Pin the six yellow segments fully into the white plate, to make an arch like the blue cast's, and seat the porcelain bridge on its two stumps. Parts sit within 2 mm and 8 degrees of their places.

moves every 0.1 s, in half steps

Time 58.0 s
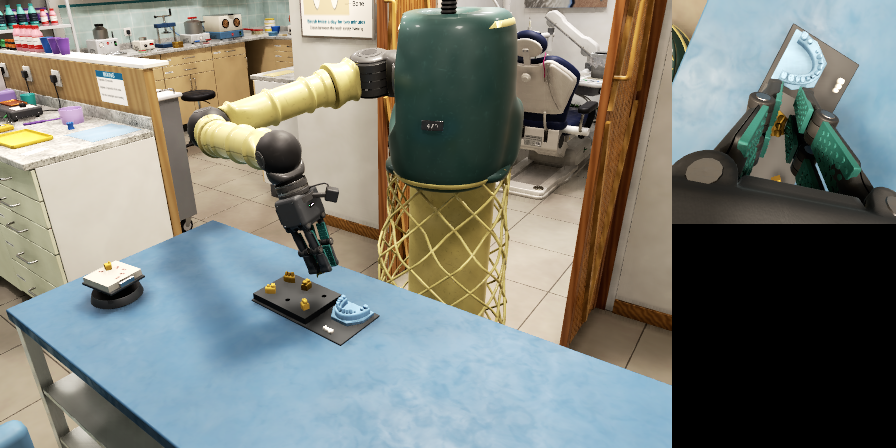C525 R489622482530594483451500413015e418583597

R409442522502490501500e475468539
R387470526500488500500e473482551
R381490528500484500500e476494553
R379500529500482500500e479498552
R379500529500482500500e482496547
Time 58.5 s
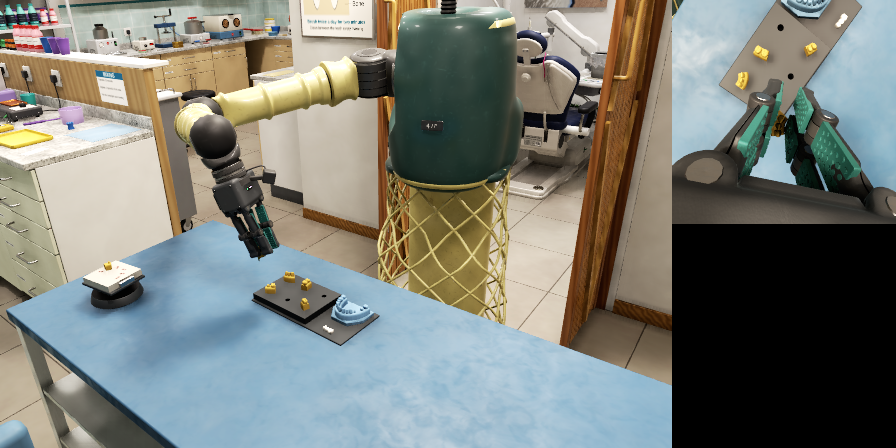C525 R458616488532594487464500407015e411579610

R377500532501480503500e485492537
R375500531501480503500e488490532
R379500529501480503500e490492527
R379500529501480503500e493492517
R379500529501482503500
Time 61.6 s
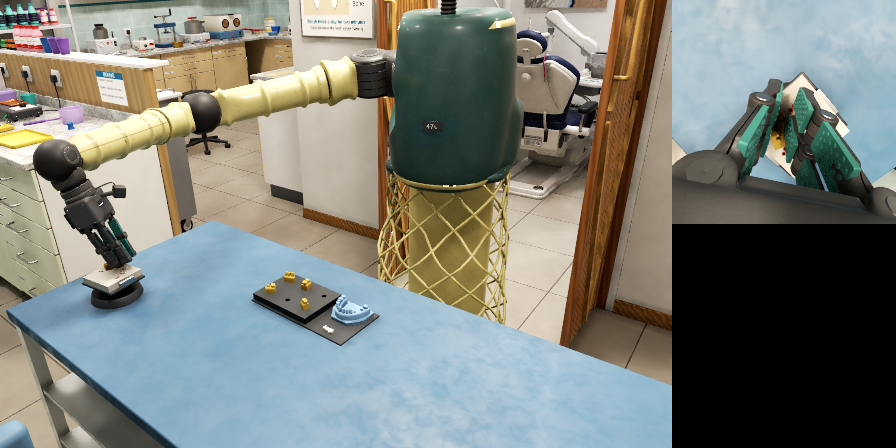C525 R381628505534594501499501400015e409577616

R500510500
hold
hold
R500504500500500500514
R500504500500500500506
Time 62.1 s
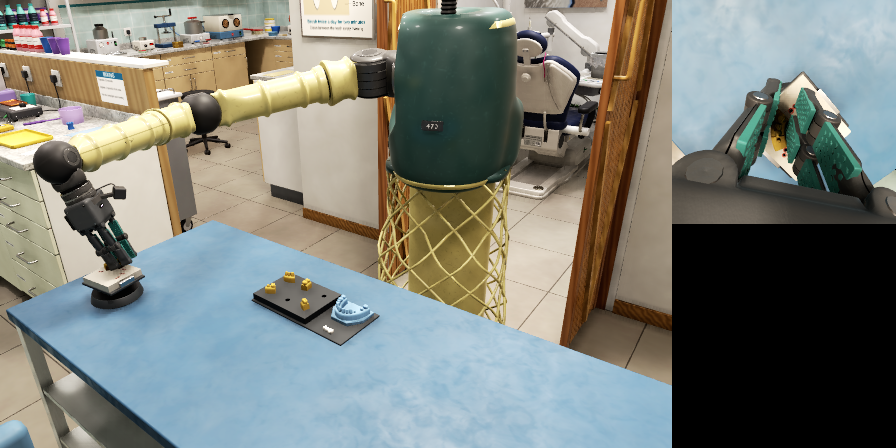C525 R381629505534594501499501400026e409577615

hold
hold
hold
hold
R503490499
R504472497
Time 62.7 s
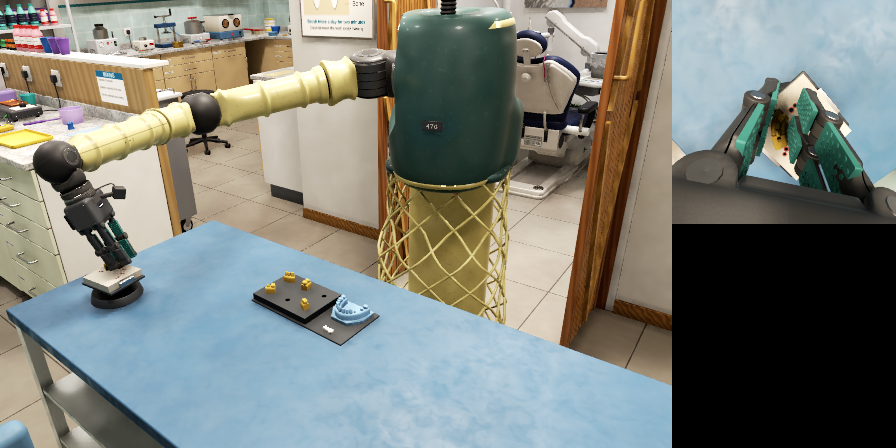C525 R381627505534594501499501400021e409577616

R518452496500500500503
R548442491501502503500
R581452484501502507500
R609474478500502509500e495502518
R624494475501504512500e498510512
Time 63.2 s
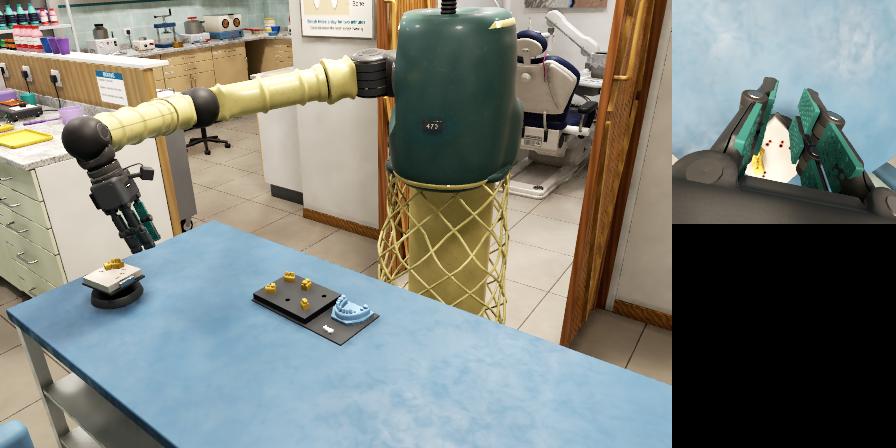C525 R400617502528596500497501400024e407574619

R629502473501506512500e500504500
R630500472501506514500e504500488
R630500472501506516500e508500472
R630500472501504516500e511498467
R628502472501506516500e515500454
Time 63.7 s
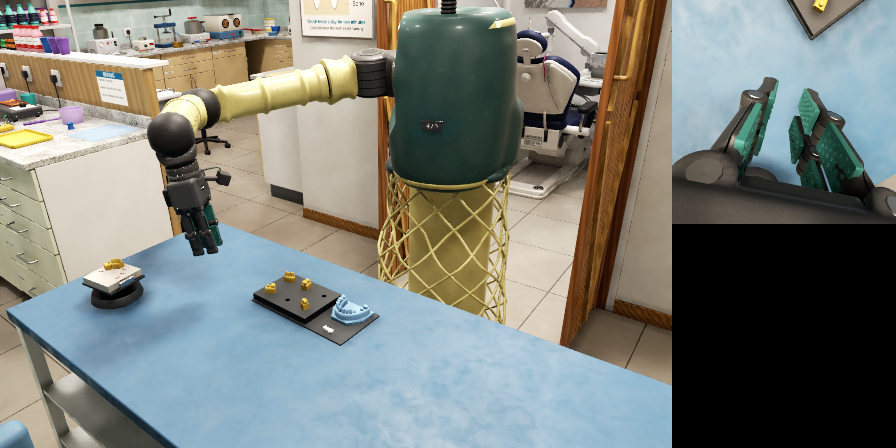C525 R435617495513599499492500400024e409574615

R628506472503506515500e521502443
R626514471503504515500e525506441
R613530474501504512500
R594554480502504510500
R563564488
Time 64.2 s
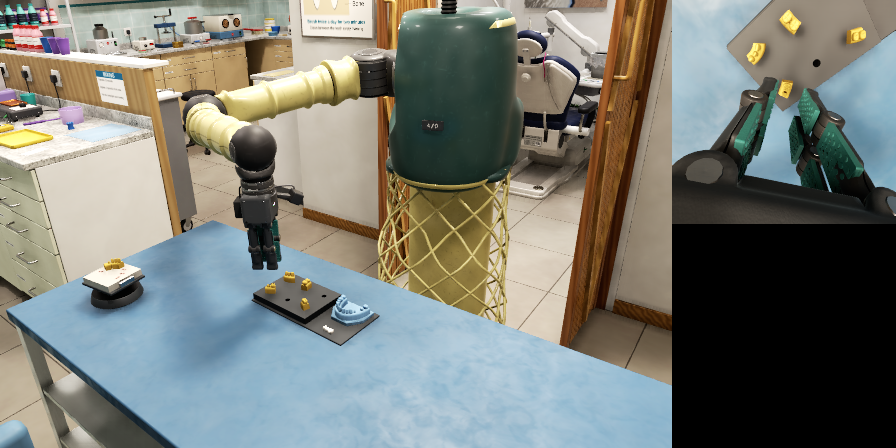C525 R464626489500600500487500401024e415576600

R533558493501500503500
R510538498
R503516499
hold
hold
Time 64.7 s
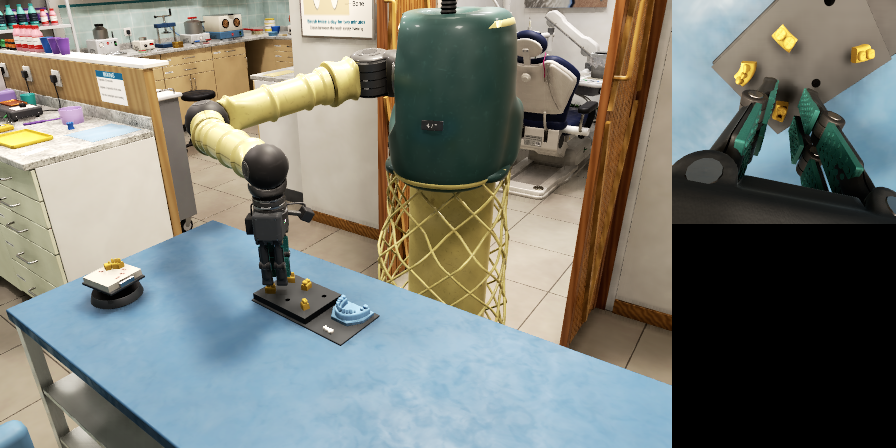C525 R467633488499600500487500401024e417579597

hold
R499500502
hold
R498500504
hold
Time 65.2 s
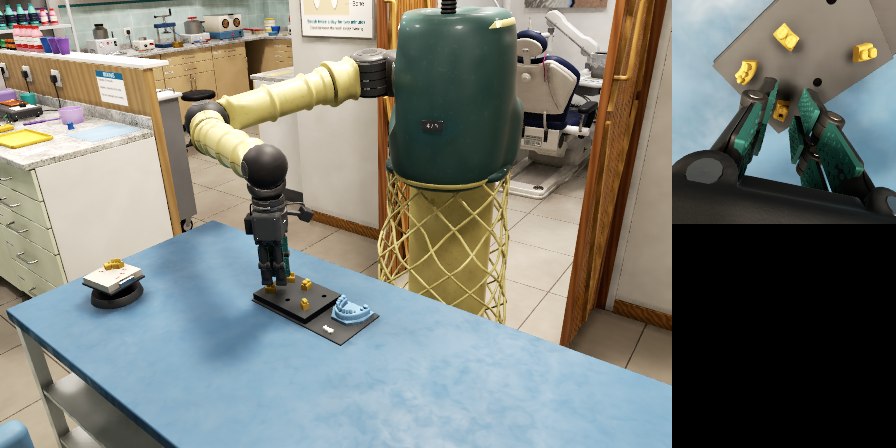C525 R466633489500600500487500401024e417579598

hold
hold
R503514499e502514501
R503528499500502500500
R501532498
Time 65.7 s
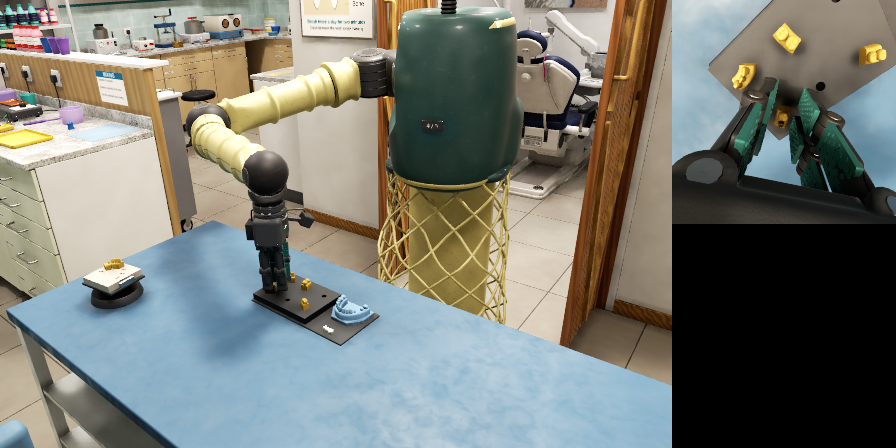C525 R466637489500600500486500401024e417581598

R501522498
R502512501
R502504501500500500486
hold
hold
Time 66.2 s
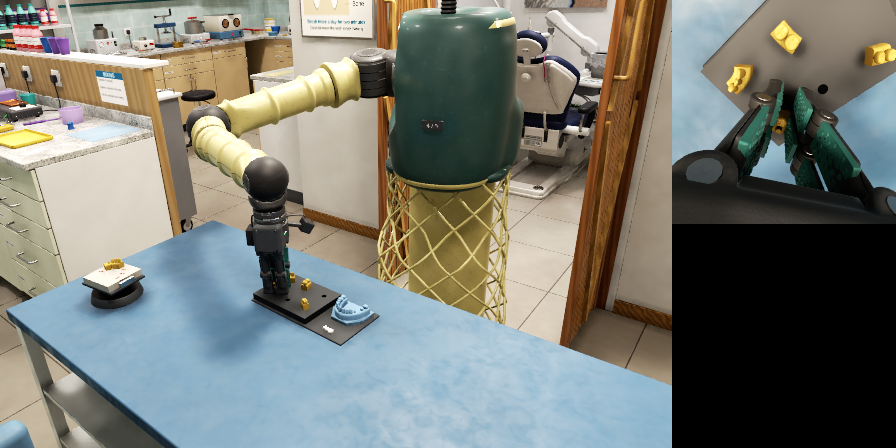C525 R466639489500600500486500401014e417582598

hold
R502498501
R502482501
R500462500
R496438500500492500500
R486424504500482500500e493470505
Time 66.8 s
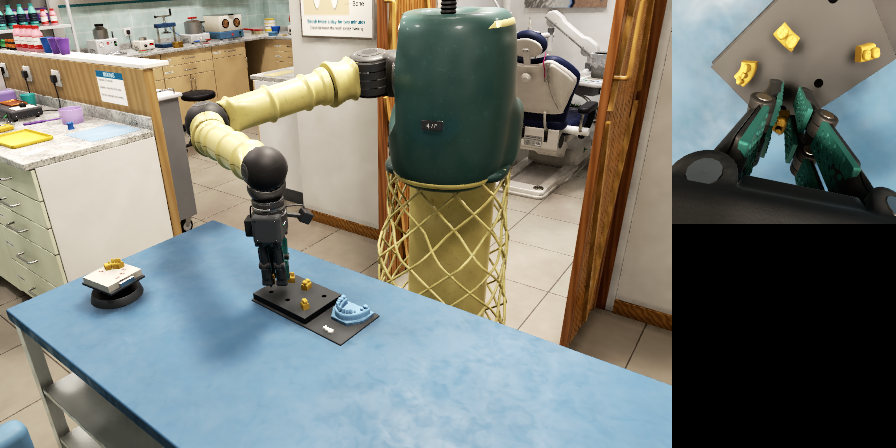C525 R466632489500600500489500401014e417579598

R464424513500458500500e486472522
R441438518500434500500
R427462523500420500500
R425484522499416502500
R426494520499414502500e483496541
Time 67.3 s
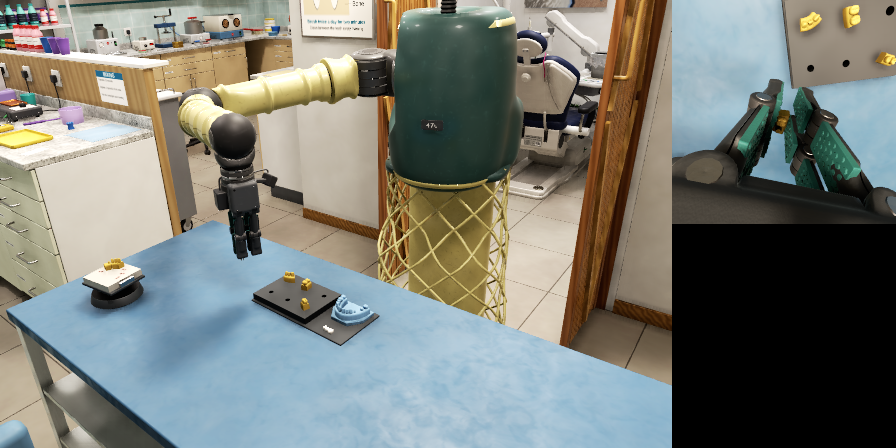C525 R450619493500600500547500412014e412571607

R429498519499414502500
R429500519499414502500
R430498517499414502500
R433498515499414502500e490498527
R435498511499414502500e492500523
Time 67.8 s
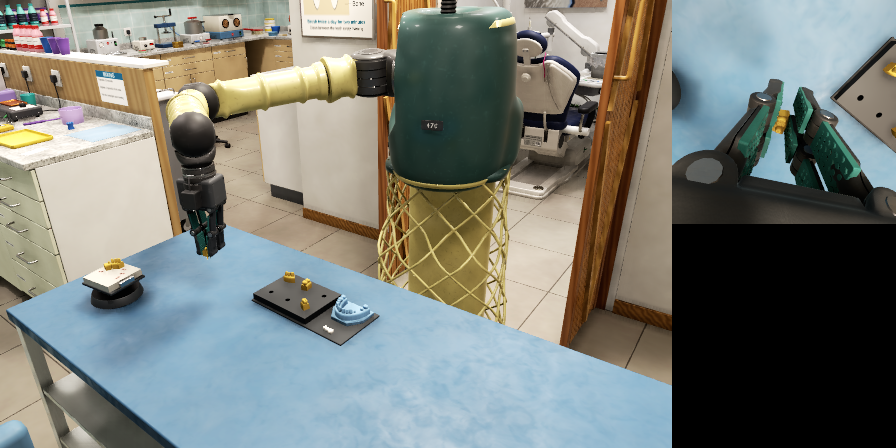C525 R431618498500600499596500473014e408570615

R436500509500412500500e494494515
R435498507499412502500e495494513
R436498505499414502500e496494512
R436500505499414502500e497496510
R437498503499414502500e498494504
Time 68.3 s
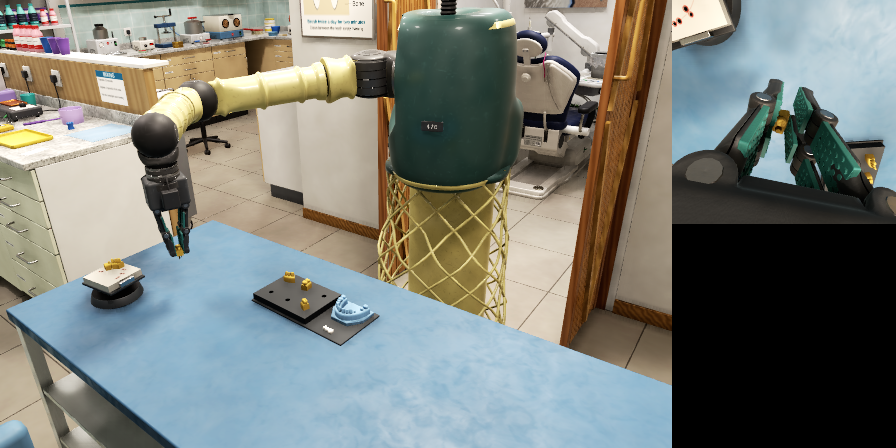C525 R413618499501600499586499551014e407569619

R438500501501412503500e501498498
R439498500501412503500
R440498498499414502500
R440498498499414502500
R437498499499412502500
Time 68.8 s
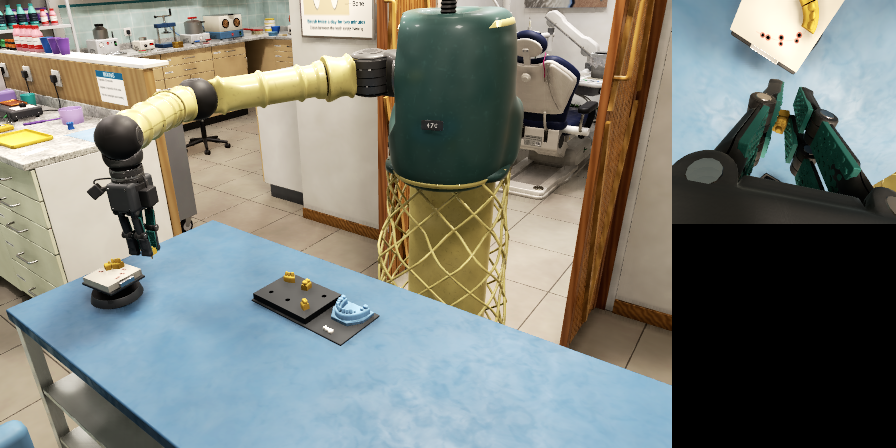C525 R396619499501600500522499598014e407567618

R436498498499414502500e504502488
R435498499499416502500
R432500500500418504500
R424500503500420504500
R423506505501428503500
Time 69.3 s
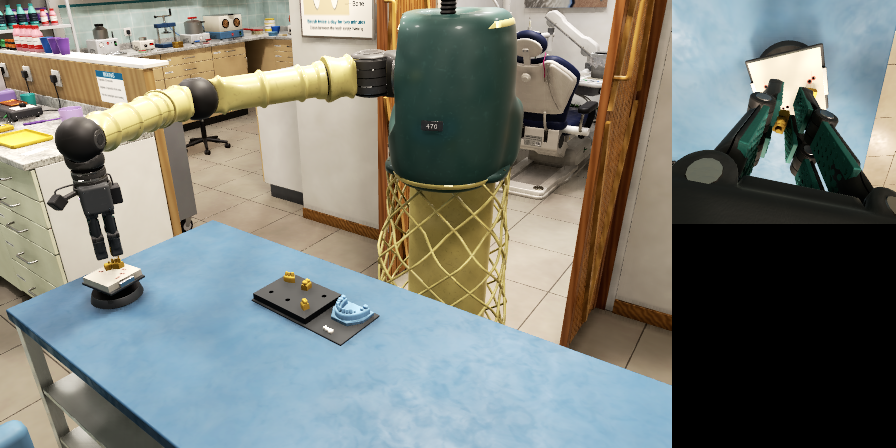C525 R377619498500600501446499584014e409566614

R439512504499450502500
R461514505499474502500
R483508502499490502500
hold
hold
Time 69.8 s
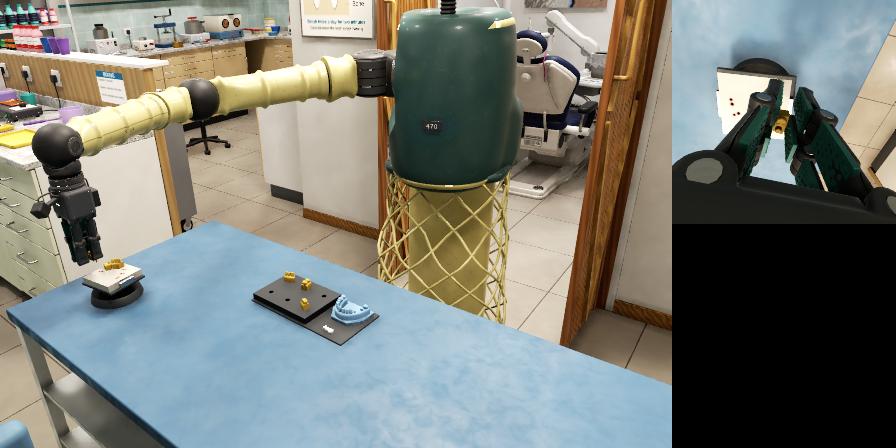C525 R367622499500600501427500569014e410566611

hold
hold
hold
R504498500
R505498498
hold
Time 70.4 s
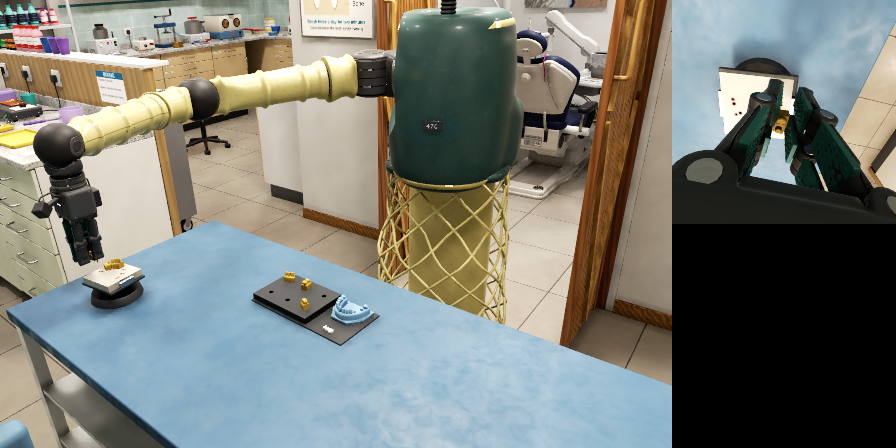C525 R368621499500600501427500569014e410566611

hold
R504500500
R507502499503500499500
R504510500
R503518499
R502520501
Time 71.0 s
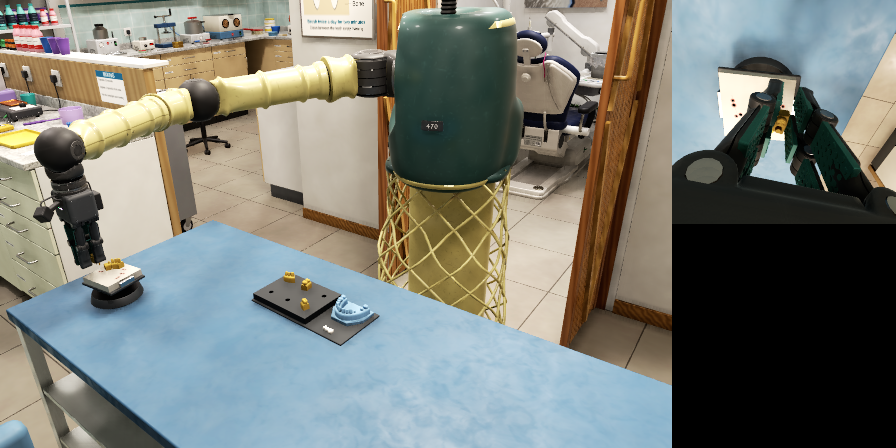C525 R368624499501600502427499569014e410567610

R504516502
R502512501
R503508499
R503508499
R502510501
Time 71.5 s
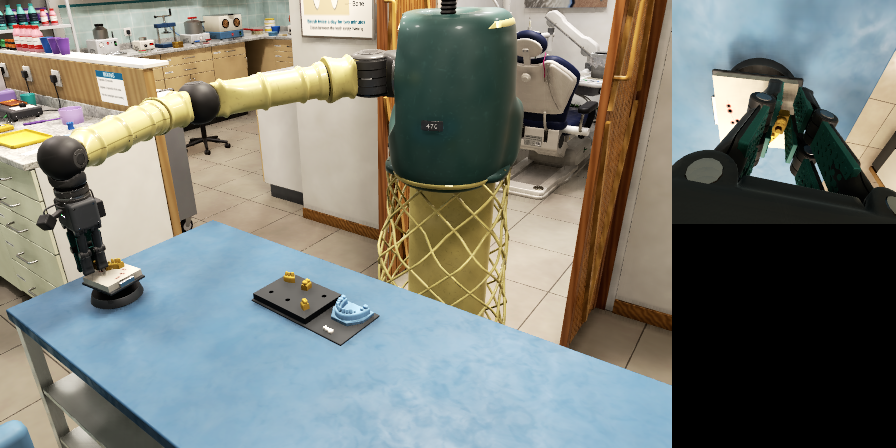C525 R369628499500600502427499569014e410569611

R502512501
R502514501
R502512501
hold
hold
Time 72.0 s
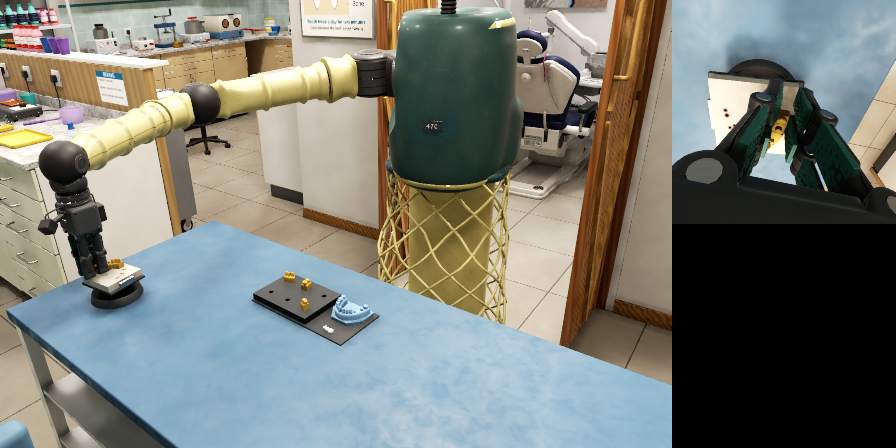C525 R369630499501600502427499569014e410569611

R502504501500500500515
R502504501500500500506
hold
hold
R500496500
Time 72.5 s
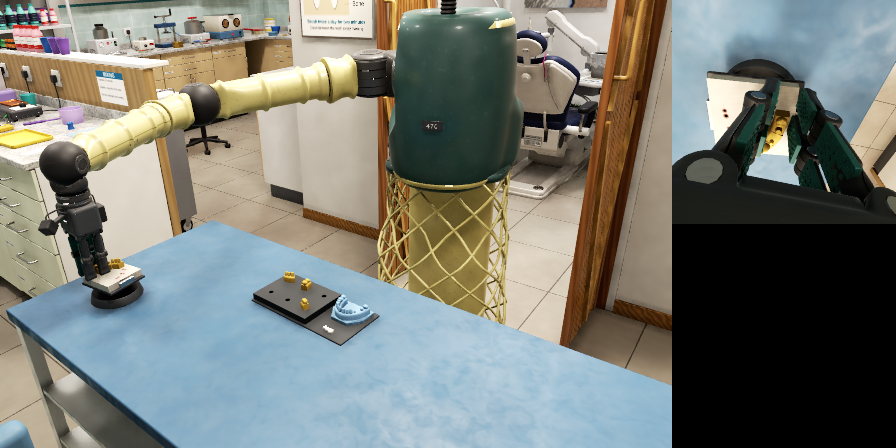C525 R369630499501600501427499569020e410570611

R500480500e501500503
R507460499500500500505
R534446500500506500500
R564442498500512500500
R596460499500522500500
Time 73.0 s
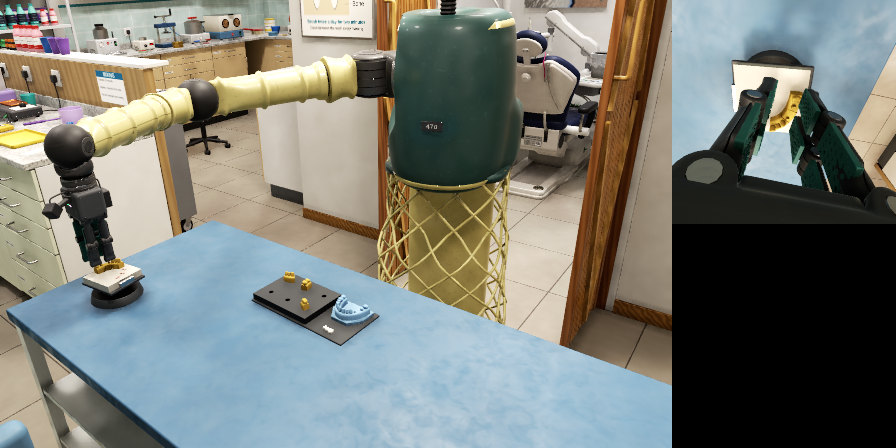C525 R375620499500600501430499572025e409567614

R616484498500532500500
R627498499501540498500e494510524
R626500501501548498500e496512516
R628502502499552497500e497510510
R631500501499554497500e499506502
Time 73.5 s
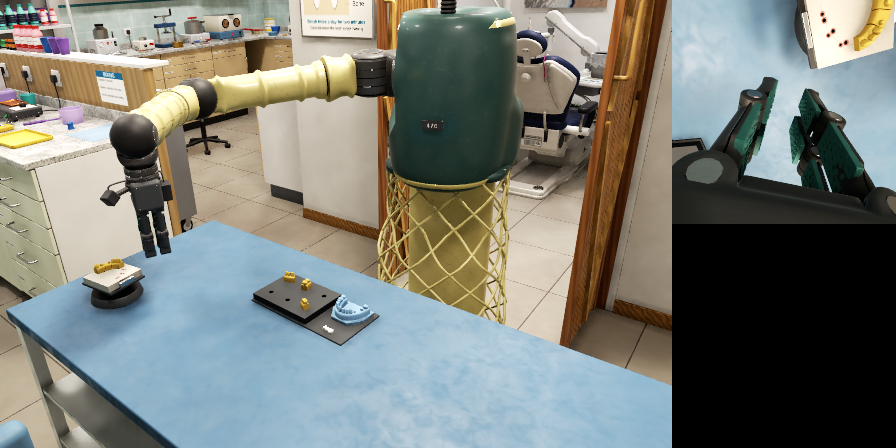C525 R407619500499600500463500593025e407568619

R631498501501556498500e502506496
R630500503502556496500e504506488
R630500503502556496500e506506485
R631502501501554498500e508506477
R632506499501548498500e511508465
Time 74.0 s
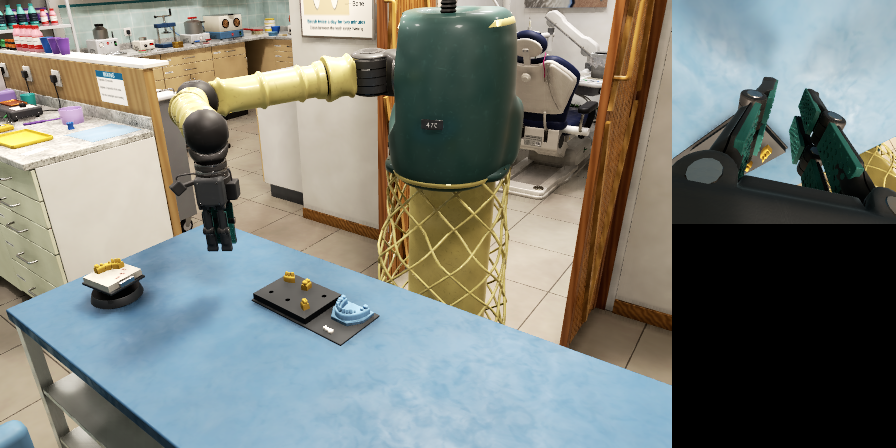C525 R442618501499600500513500599025e408569616

R629518500501542498500e514514460
R611536500501536498500e515520463
R588556501501528498500e514528469
R554560501501516498500e510530481
R525550500e505528496
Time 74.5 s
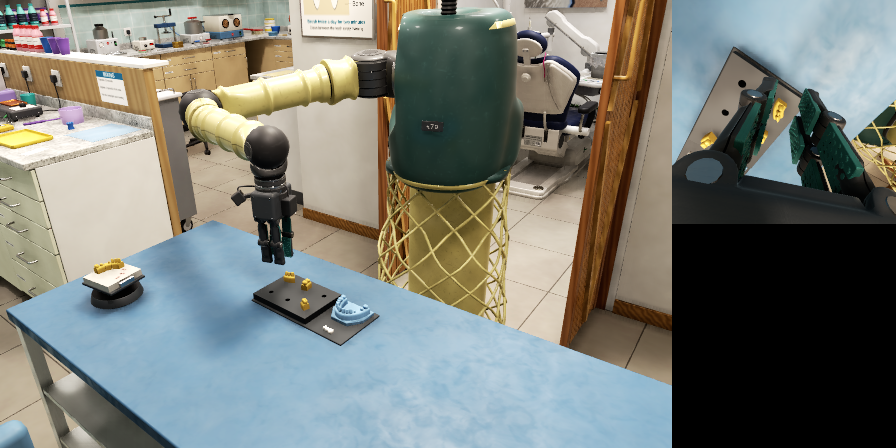C525 R467629502499600500541500591025e412574608

R509528500e502516501
Re501502498
R501500498
hold
R500498500500502500500
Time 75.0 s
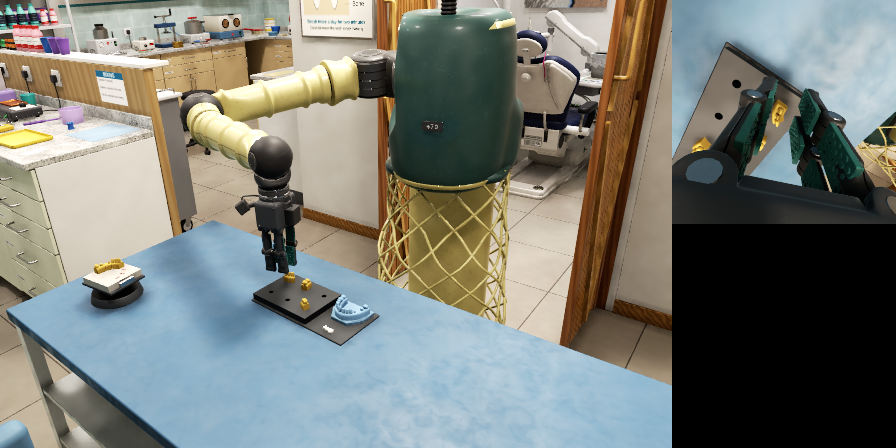C525 R468633501500600500541500591025e412576607

hold
R500508500
R501524498500498500500
R501532498
R501528498
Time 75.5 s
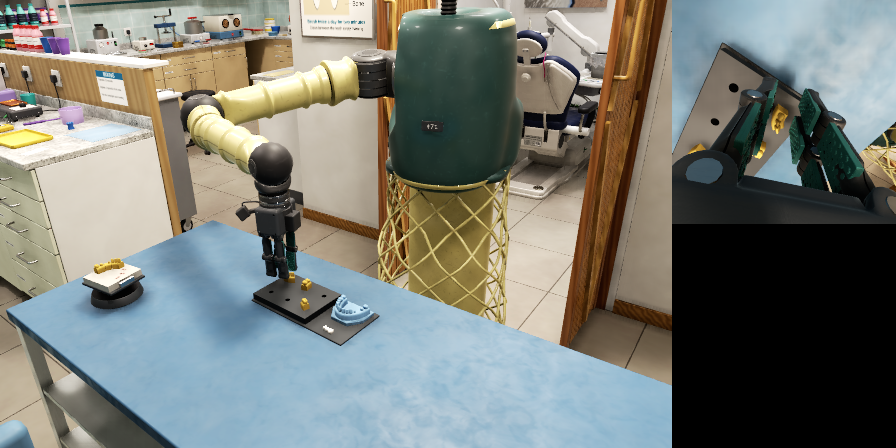C525 R468637501500600500542500591025e412577607

R500518500
R500508500
R500502500500500500486
hold
hold
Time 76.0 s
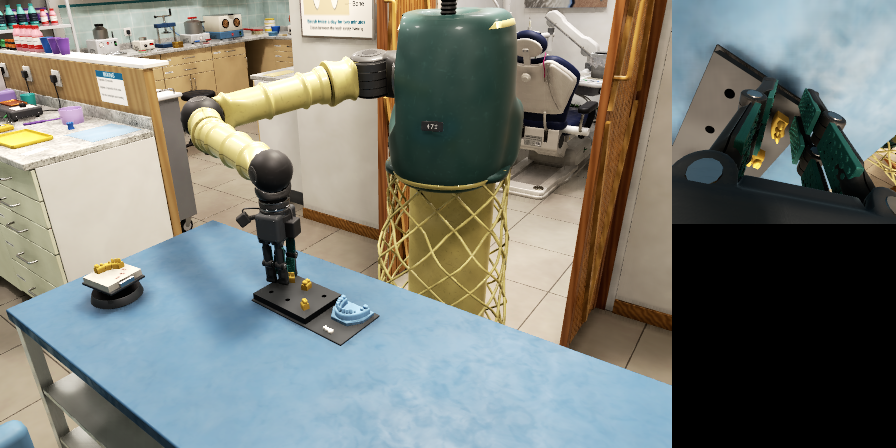C525 R468640501500600501541500591025e412578607

hold
hold
hold
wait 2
R502490501
R502470501e499496502
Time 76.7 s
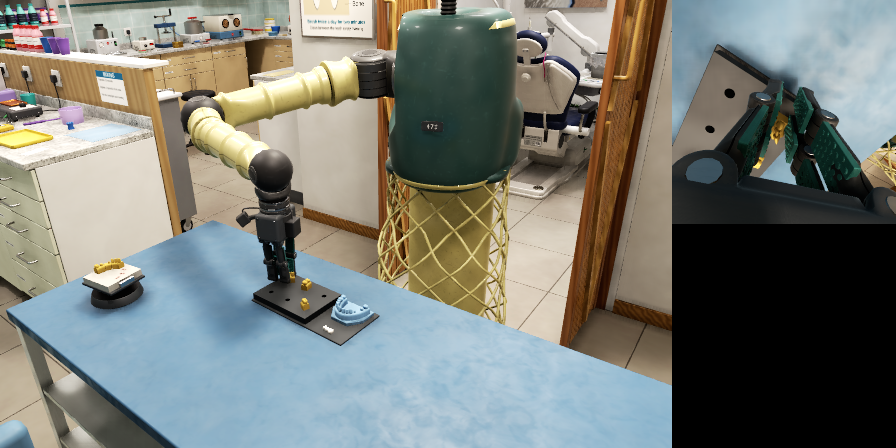C525 R468639501500600501541500591015e412578607

R498446499500504500500
R493428501500512500500
R478422504500532500500
R456430511500560500500e489472521
R437450512500582500500e487486534
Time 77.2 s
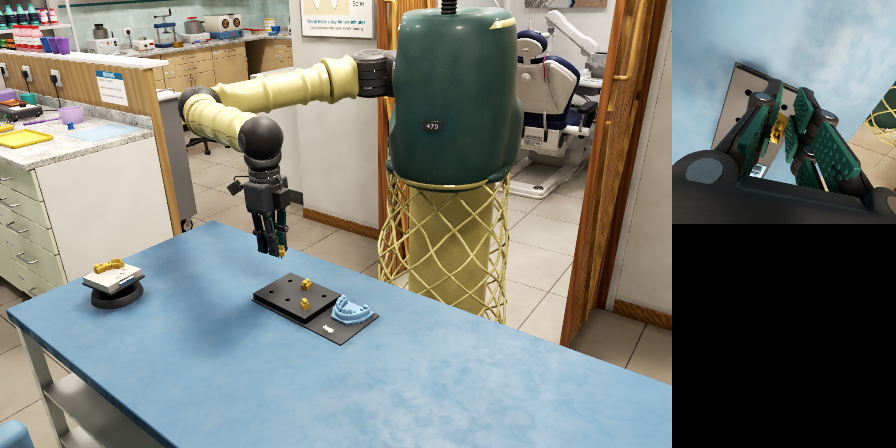C525 R463621502500600500563500578015e410571610

R427476514501594498500e487496538
R430492508501600498500e490492528
R437502508502602501500e491500525
R442496503501602503500e493500521
R444498502500602500500e494500520
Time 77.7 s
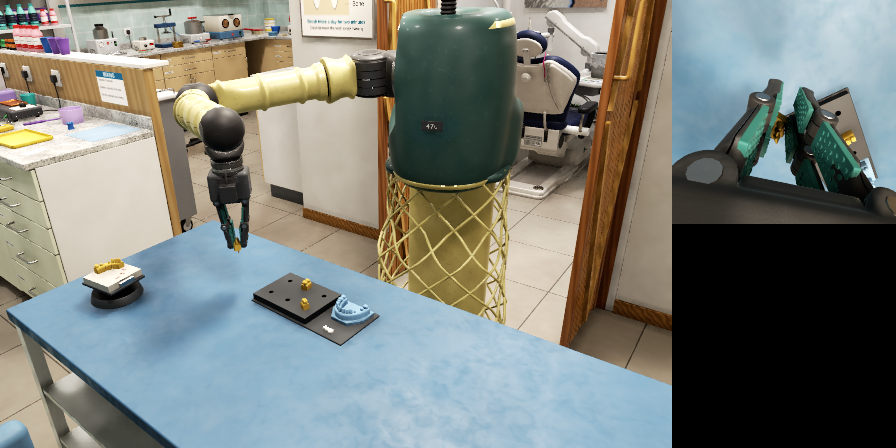C525 R444618504500600500600500496015e407570618

R445500501500602500500e495504518
R447498497500602500500e497500510
R449500494499602502500e498502508
R447500493499602502500e499498502
R443500492500602500500
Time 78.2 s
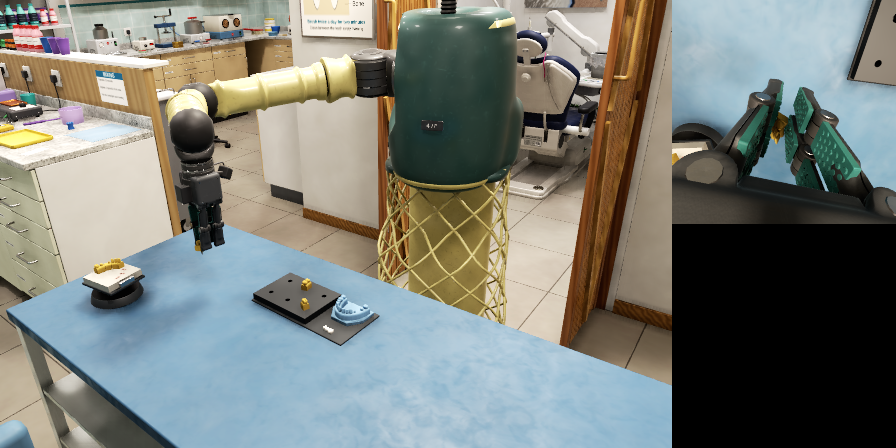C525 R429618503500600499554500416015e406571620

R438498490500602500500e500500500
R433498490502602501500e502506496
R430500490502602501500e502504496
R424500489499602502500e502502492
R414498491499602502500
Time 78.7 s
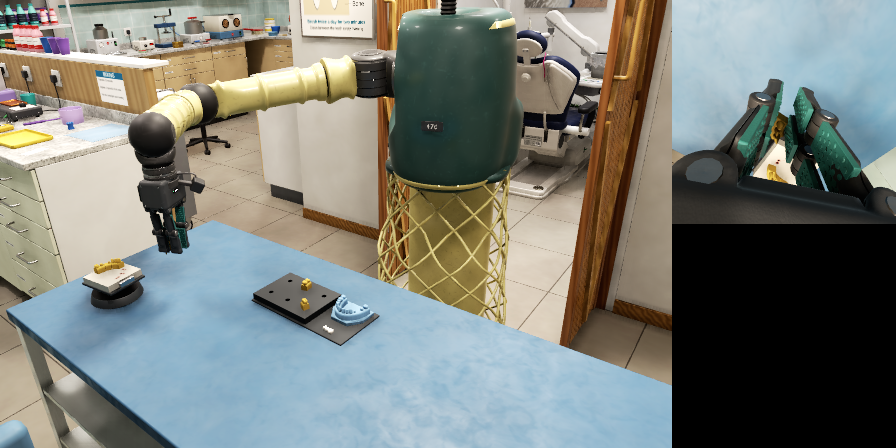C525 R411618500500600500462500408015e407571619

R406500493501598503500
R399504494501588503500
R409508497499570502500
R434512501499544502500
R463510501499520502500
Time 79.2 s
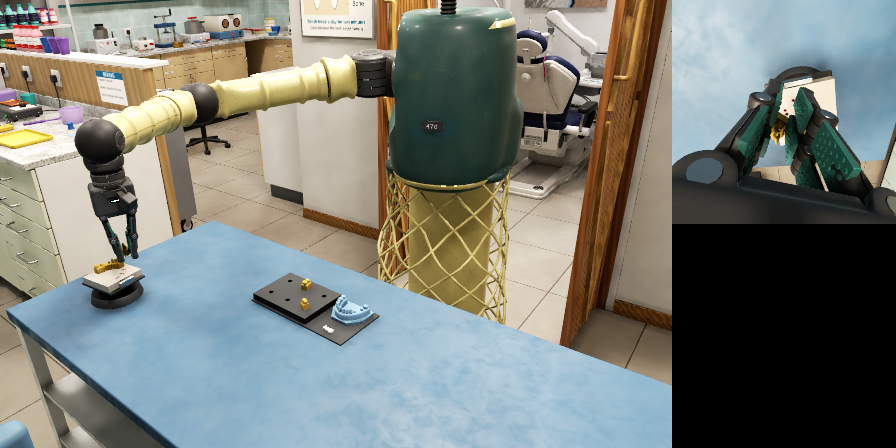C525 R387620498500600501411500455015e408570616

R487504500499506502500
hold
hold
R501510498502502501500e503510495
R499522497e504516493
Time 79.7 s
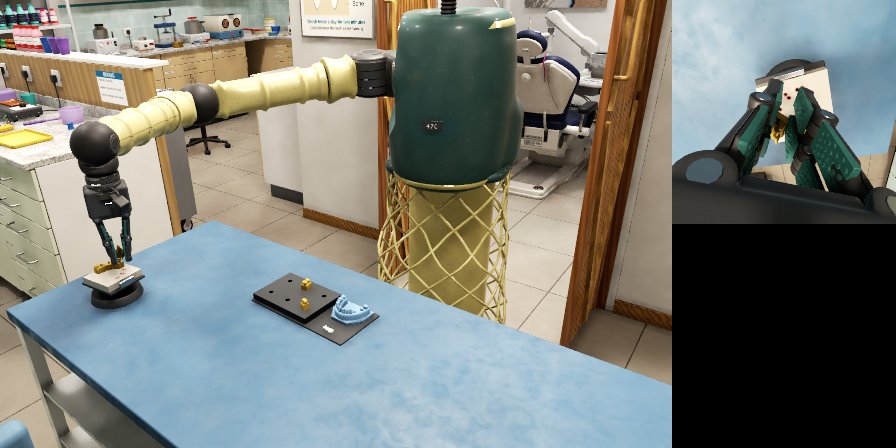C525 R385622498499600501409500459015e408571615

R502526496
R503520499499500502500
R502512501
R502508501
R502508501
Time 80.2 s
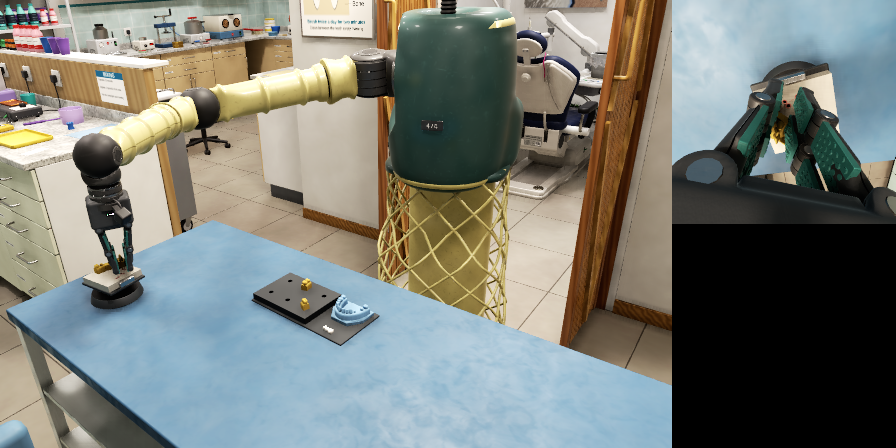C525 R385627498498600501409499459015e408573615

R502510501
R500512500
R500516500
hold
R500504500
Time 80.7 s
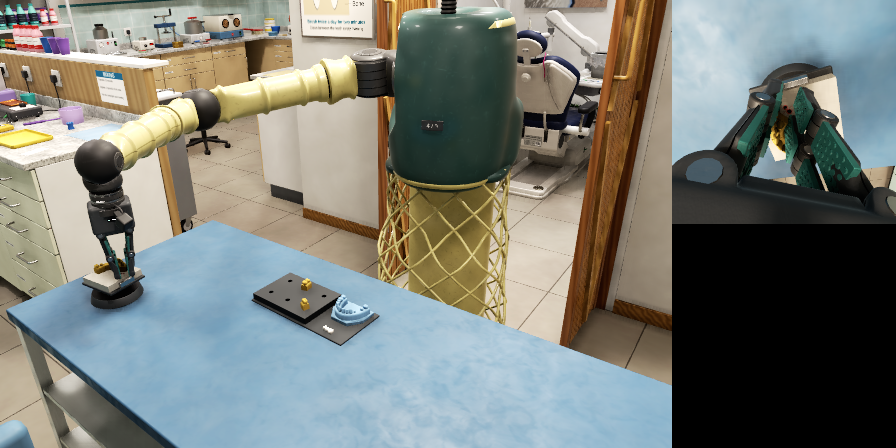C525 R385630498498600501409499459015e409574615

hold
hold
R500504500500500500515
R500504500500500500506
hold
hold
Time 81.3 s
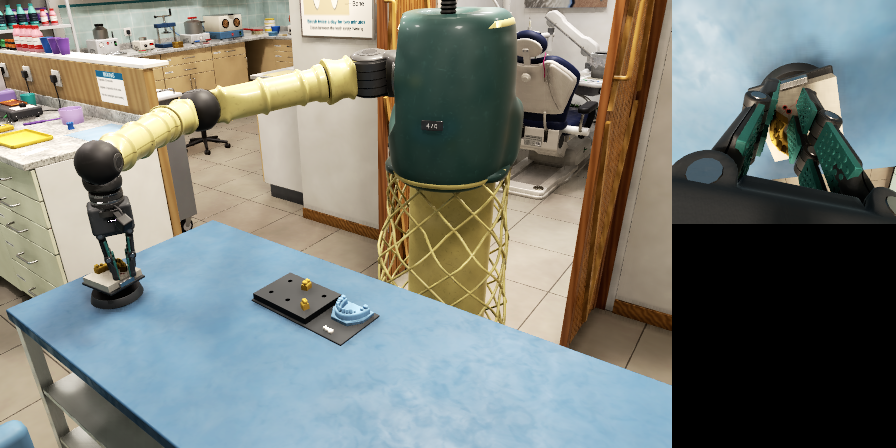C525 R384630498499600501409499459021e409575615

hold
hold
R502490501
R502470501
R521450495500492500503
R556442484500476500500
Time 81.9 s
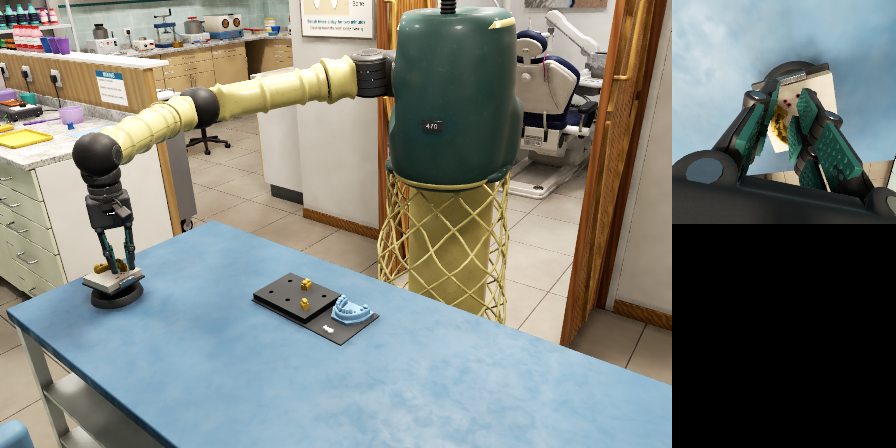C525 R386625498499600501410499457023e408572615

R592452476500454500500e503488490
R617474471500428500500e505498487
R626492471500408500500e507500479
R622500474500398500500e509504475
R613500478501396498500e510500473
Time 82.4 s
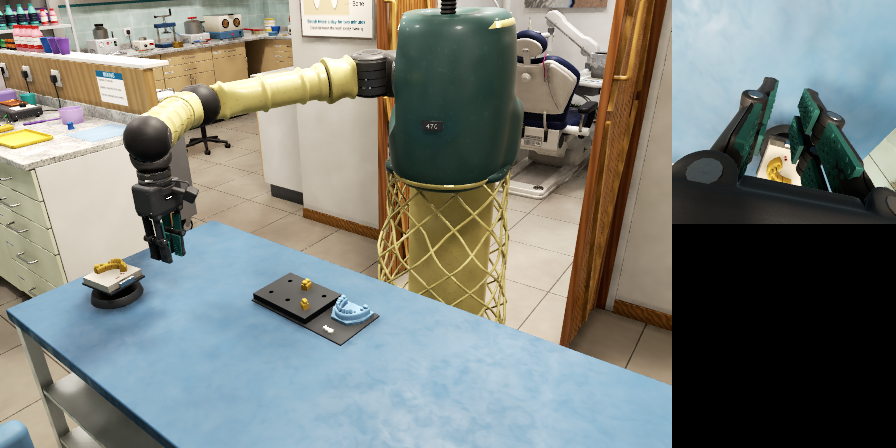C525 R415618492498600500458499409024e410571611

R604500483501394498500e510500473
R596498485501394498500e510502472
R590500484501394498500e511504474
R589500481500394500500e513502471
R586498482500394500500e514500469
